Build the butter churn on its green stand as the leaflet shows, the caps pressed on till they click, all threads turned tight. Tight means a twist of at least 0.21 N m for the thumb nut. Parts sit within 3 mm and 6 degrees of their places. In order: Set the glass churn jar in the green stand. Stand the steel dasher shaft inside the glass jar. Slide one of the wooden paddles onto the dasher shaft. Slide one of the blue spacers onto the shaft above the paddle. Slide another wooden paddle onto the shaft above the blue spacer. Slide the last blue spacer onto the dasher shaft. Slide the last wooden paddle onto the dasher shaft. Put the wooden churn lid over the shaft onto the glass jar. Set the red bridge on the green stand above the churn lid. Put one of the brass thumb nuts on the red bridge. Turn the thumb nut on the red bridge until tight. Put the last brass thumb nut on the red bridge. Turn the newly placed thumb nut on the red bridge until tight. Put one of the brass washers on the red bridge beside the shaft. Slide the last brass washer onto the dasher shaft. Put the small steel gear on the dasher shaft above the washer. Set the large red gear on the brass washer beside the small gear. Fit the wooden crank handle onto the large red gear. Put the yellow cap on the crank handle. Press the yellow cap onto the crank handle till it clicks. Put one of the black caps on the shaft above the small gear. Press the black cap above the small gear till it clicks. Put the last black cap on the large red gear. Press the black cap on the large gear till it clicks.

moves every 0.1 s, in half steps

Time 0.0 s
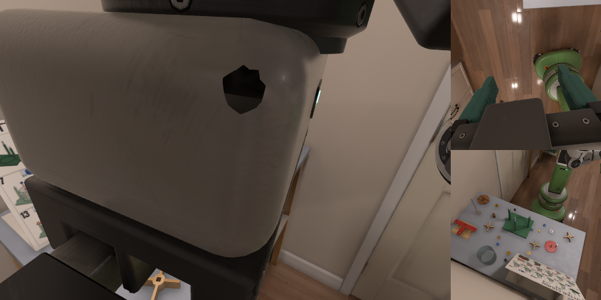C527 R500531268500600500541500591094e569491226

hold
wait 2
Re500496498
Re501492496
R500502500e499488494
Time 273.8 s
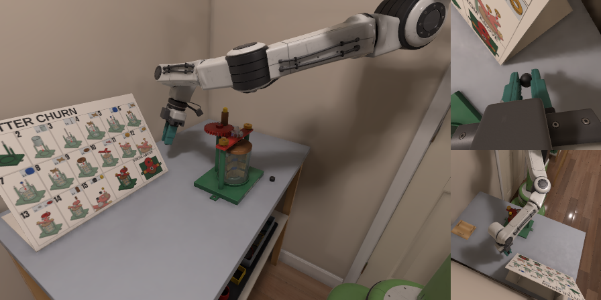C527 R453591442472594483447500585019e516515389

R544410462498504500500e499452420
R544410464500506500500e502452427
R546412464500506498500
R552418463498506498500
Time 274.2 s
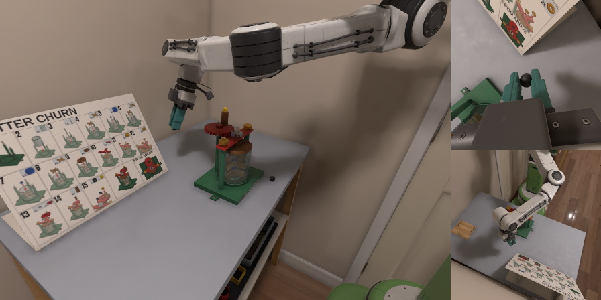C527 R462572435471594484451500587019e517505373

R562428461498506498500
R573444457500506498500e522470429
R582458455500508498500e529476424
R590468456500510500500e532480431
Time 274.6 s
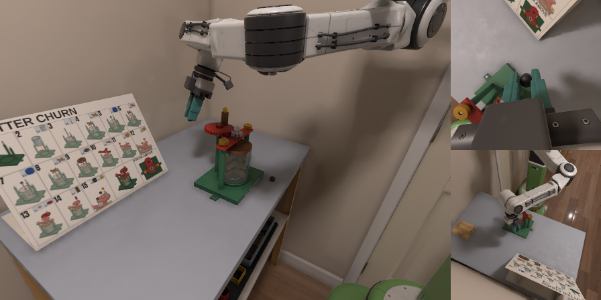C527 R478561425470594486456500590019e521499358

R593472463500510500500e534498437
R596478467500510498500e534508448
R597484472500510498500
R596490478500508500500
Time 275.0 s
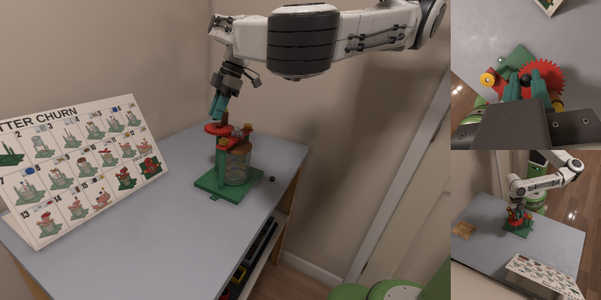C527 R499557419469594488463500593019e529499345

R589498484498508500500
R569502491498506498500
R546502495500504498500e508500489
R523500496
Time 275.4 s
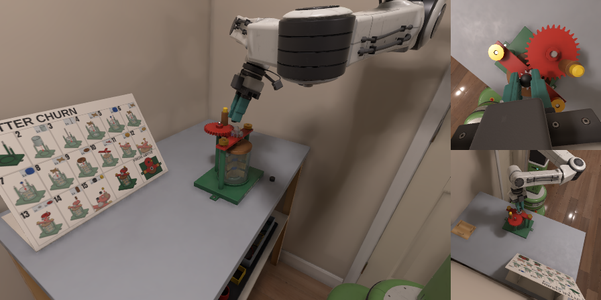C527 R512557417469594489466500594019e532500341

hold
hold
hold
R502502500
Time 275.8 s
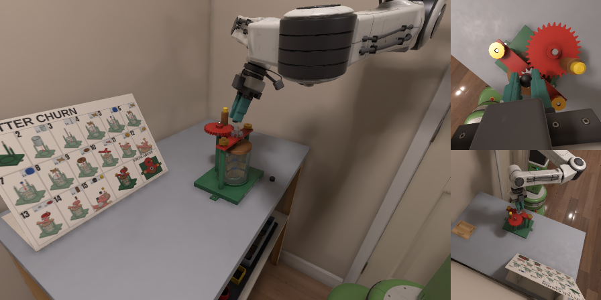C527 R512557417469595489466500594019e533500341

R504506503500502500500
R506508503
R506510503500502500500
R506510503500502500500
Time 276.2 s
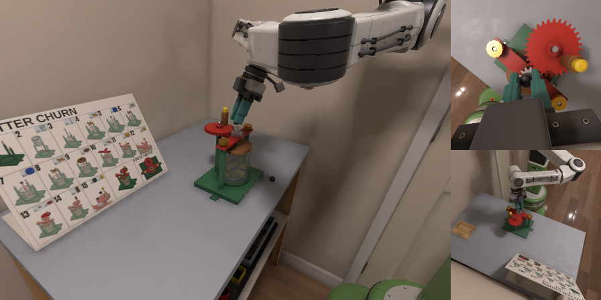C527 R513559417469594489468500595019e533501341

R505510505500502500500
R506510503500502500500
R504510503
R502510500
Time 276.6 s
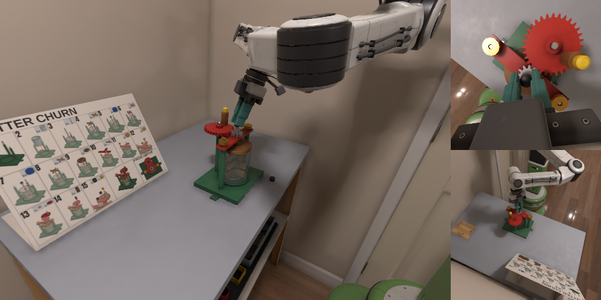C527 R514561418469594490469500595019e533502341

R500510500
R500510500
R500506500
hold
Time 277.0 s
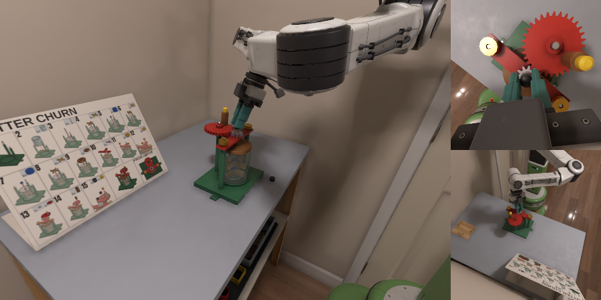C527 R514563418469595490469500595019e533504341

hold
R500502500
R500502500500500500510
R500502500500500500507
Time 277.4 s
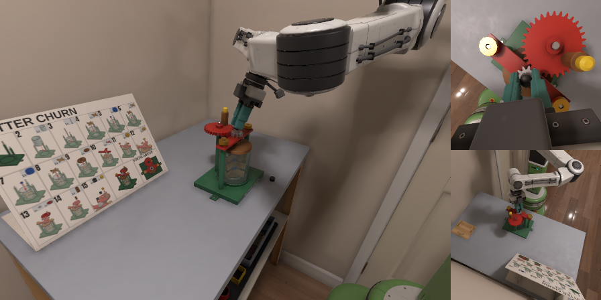C527 R514563418469595490469500595019e533504341

hold
hold
hold
R502498500501500494500
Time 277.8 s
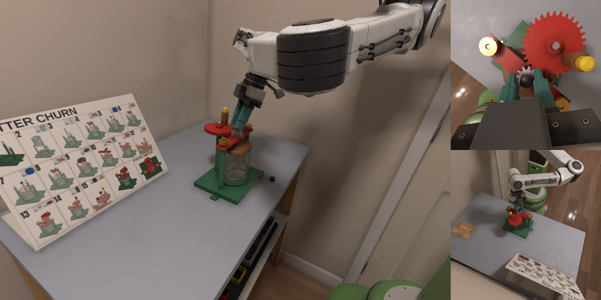C527 R514564418469595490469500595026e533504341

R502496500504500489500
R502492500506500479500
R504490501509500473500
R504490501512500472500e512504488
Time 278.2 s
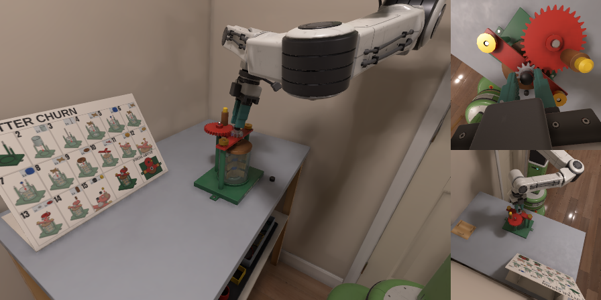C527 R514562418485599495469500595026e535505340

R504490501510500471500e508502491
R502490500506500477500
R502494502505500485500
hold
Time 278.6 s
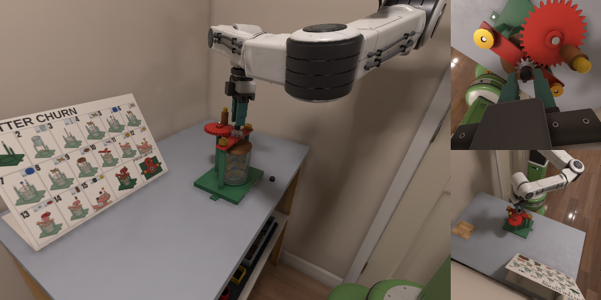C527 R515560418500600500469500595026e536506339

hold
hold
R500500500500500500474
hold
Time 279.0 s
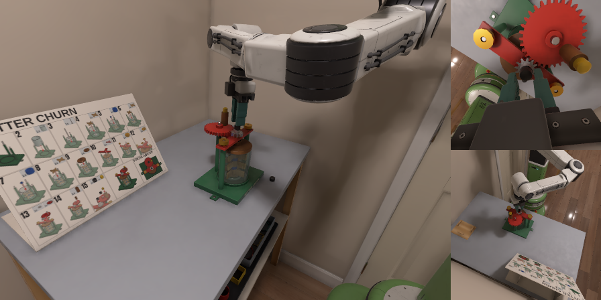C527 R515561418500600500469500595026e536506339

hold
hold
hold
hold
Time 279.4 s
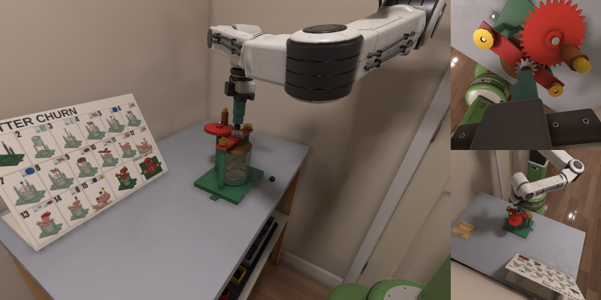C527 R515561418500600500469500595000e536506339

hold
hold
R500502498
R500506498
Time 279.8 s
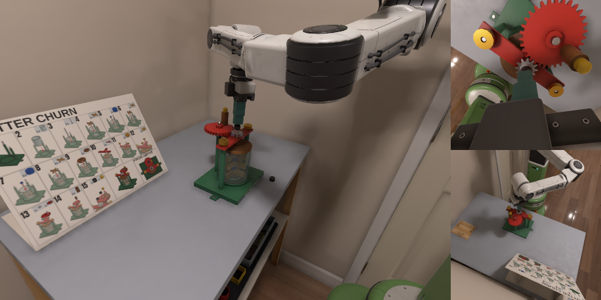C527 R515561418500600500469500595000e536506339

R500510500
R500512500
R502514500
R502520500
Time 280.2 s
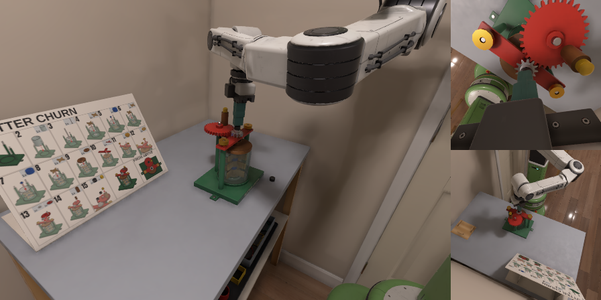C527 R515562418500600500469500595000e536507338

R500520500
hold
hold
R504502501
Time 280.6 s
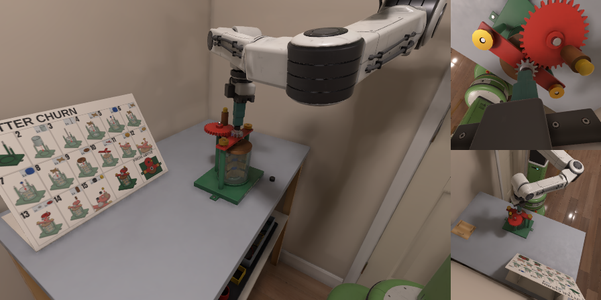C527 R515562418500600500469500595000e536507338

R510486502500502500536
R530474504500512500500
R554474504500524500500
R574498506500532500500e503492496
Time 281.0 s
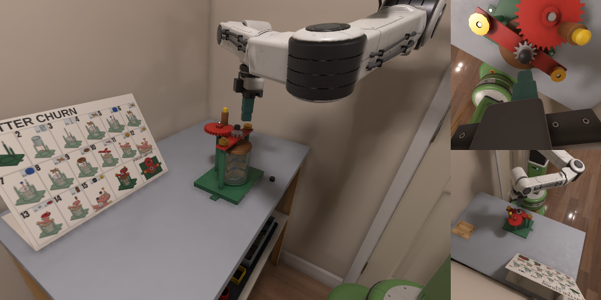C527 R523558419499600500480500598000e536505338

R582524506500534500500
R576554506500530498500
R564576506500526498500
R554590506500522500500
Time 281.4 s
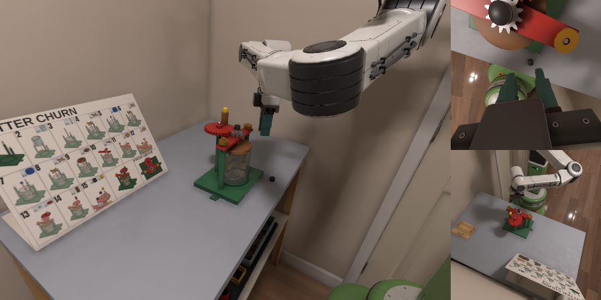C527 R537568420500600500500500600029e539511338

R548594503500520500500
R542596504500518500500e515544507
R538596503500516500500e513538509
R534594502500514500500
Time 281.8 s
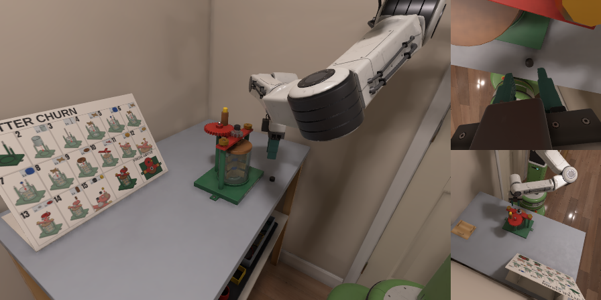C527 R546589421500600500513500599036e542521339

R530586502500512500500
R522566502500508500500
R514544501500506500500
R508520500
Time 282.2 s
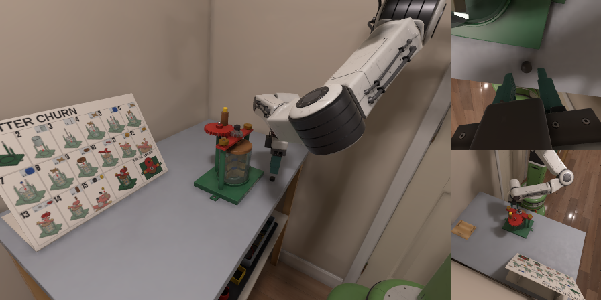C527 R551604422500600500520500598036e545528341

hold
R500500500
hold
hold
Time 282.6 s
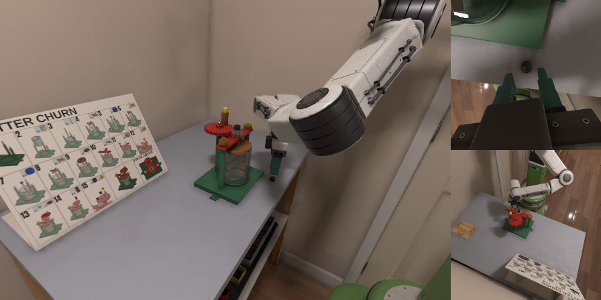C527 R551605422500600500521500598036e545528341

R500508500
R500520500
R500534500
R500540500
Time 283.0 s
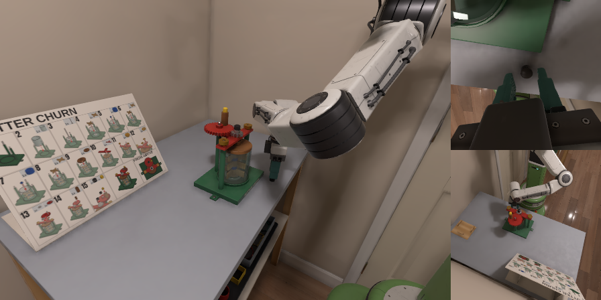C527 R551610422500600500521500598036e546530341

R502536500
R502524500
R500512500
hold
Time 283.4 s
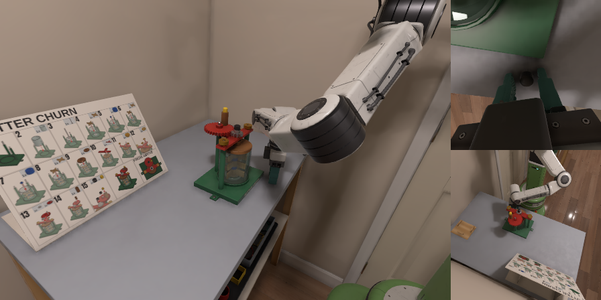C527 R551615422500600500521500598036e547532342

hold
R500500500500500498464
hold
hold
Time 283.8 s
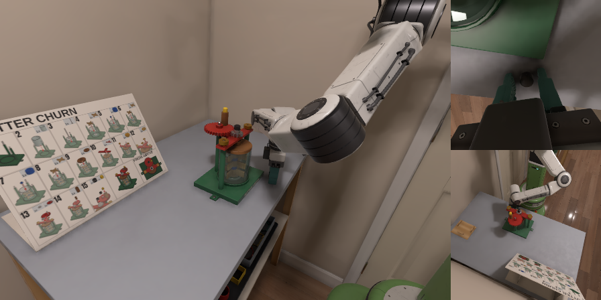C527 R551615422501600500521500598036e547532342

hold
hold
hold
hold
